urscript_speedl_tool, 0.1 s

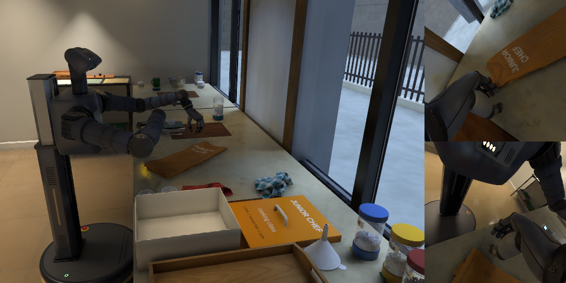R -342 622 1520, -3 100 2, -79 -3 62, 21, tips 15 29 124, 21 65 125, 4 65 125, -13 65 122, -28 67 109. L -99 632 1843, -5 100 3, -85 -6 52, 23, tips 15 -28 124, 21 -65 125, 4 -66 125, -13 -66 122, -28 -68 109. Base. Camera 707, 1 35 94, 100 -1 0

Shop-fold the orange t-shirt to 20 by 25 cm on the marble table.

speedl(in_tool([-0.021, -0.059, -0.011, 0.00, -0.01, 0.21]), a=5) # right
rq_move(192) # right
set_thumb([0.000, -0.010, 0.000]) # right
set_index([0.000, 0.017, 0.006]) # right
set_middle([0.000, 0.011, 0.000]) # right
set_ring([0.000, 0.011, 0.000]) # right
set_little([0.000, 0.011, 0.000]) # right
speedl(in_tool([0.039, 0.001, -0.010, 0.04, 0.02, -0.22]), a=5) # left
rq_move(187) # left
set_thumb([0.000, 0.011, 0.000]) # left
set_index([-0.001, -0.012, -0.007]) # left
set_middle([0.000, -0.016, 0.000]) # left
set_ring([0.000, -0.017, 0.000]) # left
set_little([0.000, -0.011, 0.000]) # left
set_base([0.000, 0.000, 0.00])
